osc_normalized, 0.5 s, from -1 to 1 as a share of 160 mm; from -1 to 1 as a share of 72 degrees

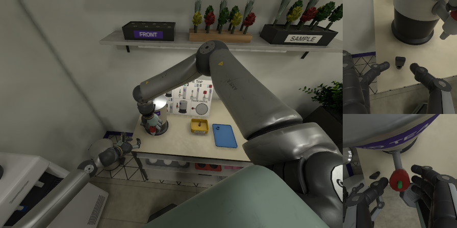R 586 -113 169, 16 -7 -98, -52 -85 -2, 45, tips 0 -32 145, 23 30 146, 0 31 147, -23 30 146. L 596 15 84, 57 -55 -61, -69 -72 1, 39, tips 0 29 145, 23 -96 135, 0 -28 146, -23 -103 129. Base. Head -25 47. Camera 128 -32 778, 62 -28 -73, -42 -91 0

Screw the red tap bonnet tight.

[0.007, 0.009, -0.004, -0.005, 0.003, 0.021, 0.40, 0.000, 0.033, 0.000, 0.000, -0.028, 0.000, 0.000, -0.030, 0.000, 0.000, -0.031, 0.000, 0.000, 0.000, 0.000, 0.000, 0.000, 0.000, 0.38, 0.000, 0.000, 0.000, 0.000, 0.000, 0.000, 0.000, 0.000, 0.000, 0.000, 0.000, 0.000, 0.000, 0.000, 0.000, 0.000, 0.000]
